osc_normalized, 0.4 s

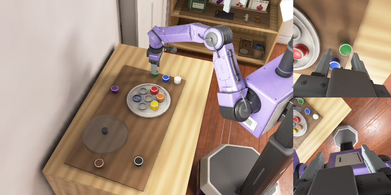R 359 5 450, 0 0 -100, 0 -100 0, 94. L 566 261 71, -1 0 -100, 59 -80 -1, 51. Base. Camera -292 965 1096, 53 -40 -75, -60 -80 0

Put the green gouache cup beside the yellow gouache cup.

[0.000, 0.000, 0.000, 0.000, 0.000, 0.000, -1.00, 0.006, -0.005, -0.003, 0.000, 0.000, 0.000, -0.07, 0.000, 0.000, 0.000]
